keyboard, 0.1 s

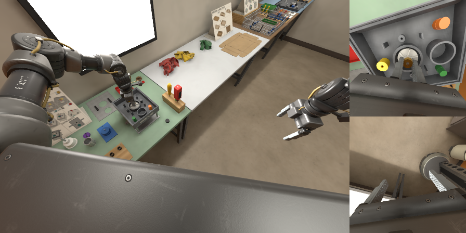R 489 467 234, 0 100 0, -21 0 -98, 110. L -280 627 488, 0 100 0, 31 0 -95, 23. Base. Camera 1595, 0 86 52, 100 0 0

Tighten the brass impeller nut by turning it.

L> e7 x23
